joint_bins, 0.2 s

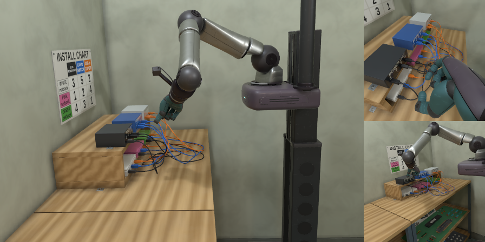R joints -16 64 55 90 93 -100 17, 499 272 230, 57 -1 -82, -1 -100 0, 15, tips 17 26 107, 17 68 108, 6 44 74, -10 40 66, -21 39 59. Torso joints 847. Base. Camera 341 1432 496, 5 -97 -22, -100 -4 -5

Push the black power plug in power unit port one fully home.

127 121 130 135 135 126 133 105 126 121 134 128 134 135 128 128 128 128 128 128 128 128 128 129 128 128 128
